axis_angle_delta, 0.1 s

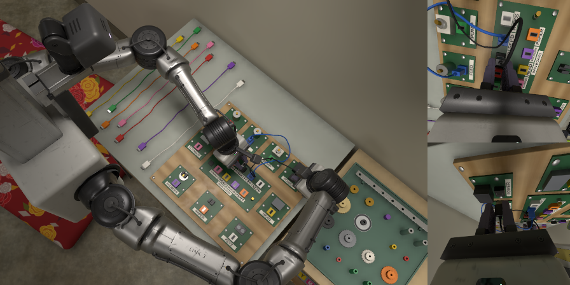R 510 -468 82, 8 43 -90, -99 -10 -14, 17. L 405 -304 76, 17 -41 -90, -98 -10 -14, 17. Base. Camera 106 -503 1185, 24 25 -94, 75 -66 1

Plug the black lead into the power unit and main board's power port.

right position: 0.1 0.0 -0.4; rotation: 0.88 0.47 0.01 0.4; gripper: 0.0
left position: -0.1 0.1 -0.4; rotation: 0.00 0.15 0.99 0.3; gripper: 0.0
base: 0.0 0.0 0.0
